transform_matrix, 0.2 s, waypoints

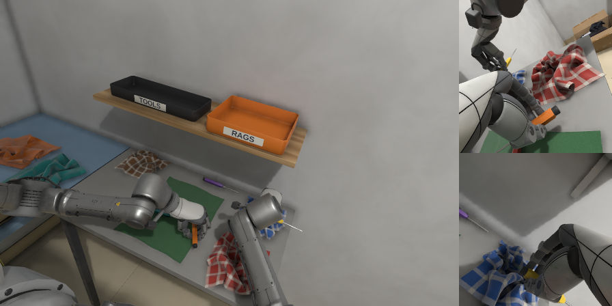R 712 -303 94, 28 0 -96, 96 0 28, 12, tips 16 34 134, 25 63 136, 6 62 135, -11 60 132. L 543 -129 52, 11 -7 -99, -47 87 -12, 13, tips 16 -35 134, 25 -64 136, 6 -64 135, -11 -63 131. Base. Camera 62 -352 752, 78 25 -57, 38 -91 13
right matrix: -0.002 0.961 0.275 0.712 1.000 0.002 0.001 -0.303 0.000 0.275 -0.961 0.094; gripper: 0.012; thumb: 0.016 0.034 0.134; index: 0.025 0.063 0.136; middle: 0.006 0.062 0.135; ring: -0.011 0.060 0.132
left matrix: -0.875 -0.470 0.115 0.543 -0.479 0.875 -0.074 -0.129 -0.065 -0.120 -0.991 0.052; gripper: 0.013; thumb: 0.016 -0.035 0.134; index: 0.025 -0.064 0.136; middle: 0.006 -0.064 0.135; ring: -0.011 -0.063 0.131
base: 0.000 0.000 0.000

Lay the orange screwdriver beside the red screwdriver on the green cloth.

right gripper: 0.000; thumb: 0.018 0.056 0.126; index: 0.023 0.050 0.131; middle: 0.006 0.055 0.132; ring: -0.011 0.056 0.130
left matrix: -0.787 -0.596 0.160 0.549 -0.612 0.787 -0.077 -0.120 -0.080 -0.159 -0.984 0.053; gripper: 0.000; thumb: 0.017 -0.057 0.127; index: 0.023 -0.052 0.132; middle: 0.006 -0.060 0.133; ring: -0.012 -0.058 0.130
